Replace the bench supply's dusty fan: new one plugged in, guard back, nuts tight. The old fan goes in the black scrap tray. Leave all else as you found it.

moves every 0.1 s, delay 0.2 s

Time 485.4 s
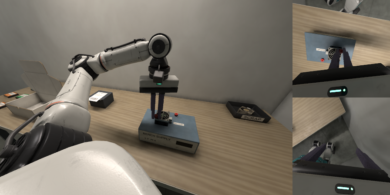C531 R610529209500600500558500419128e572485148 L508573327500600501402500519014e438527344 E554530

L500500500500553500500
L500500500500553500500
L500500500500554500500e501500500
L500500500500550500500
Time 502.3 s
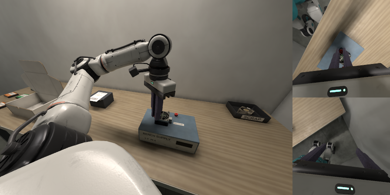C531 R610529209500600500558500419128e572485148 L508573327500600500453500588028e439529345 E554530

L500497500
L500491500
L504485501500496500500
L509483504500488500500e510487499
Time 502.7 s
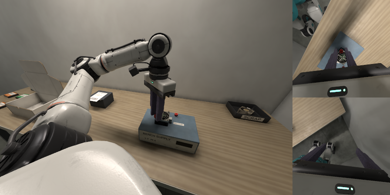C531 R610529209500600500558500419128e572485148 L508571327500600500454500589030e439528345 E554530

L514486507500475500500e512486499
L517491508500461500500e514489500
L519496509500453500500e515490500
L519498509500451500500e514489499
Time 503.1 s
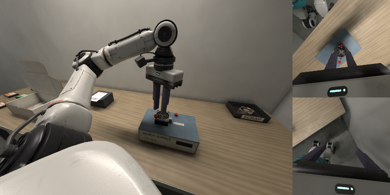C531 R610529209500600500558500419128e572485148 L514565330500600500424500565030e444523344 E554530

L518499509500451500500
L519500509501451500500
L519501509501451500500
L518502509500451500500e513491498
